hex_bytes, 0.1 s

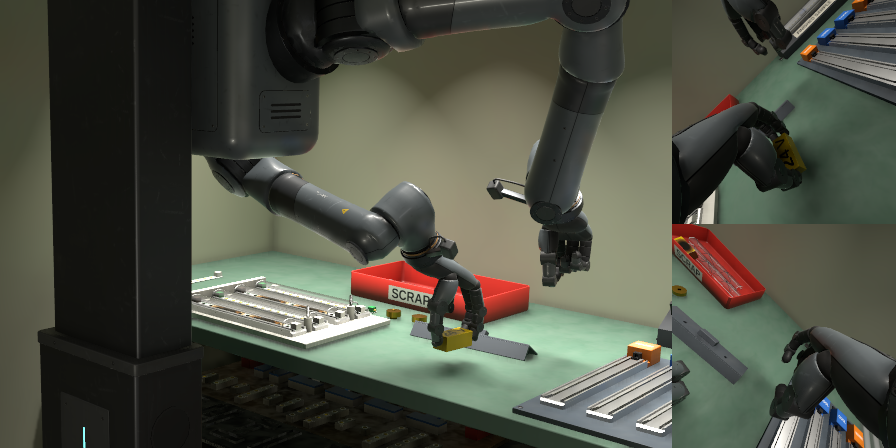R 353 339 1512, -1 100 -1, 51 1 86, 19, tips 17 22 107, 26 71 109, 6 44 74, -13 40 67. L 191 413 1482, -1 100 -1, -75 -2 -66, 54, tips 17 -11 124, 27 -82 125, 6 -82 125, -13 -42 57. Base. Camera 1331, 0 16 99, 100 -2 0

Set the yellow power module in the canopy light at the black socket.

800800800800800800CC280080080080080080080080080080080080080080080080080080098F80181380D800800800800800800800800800800800800
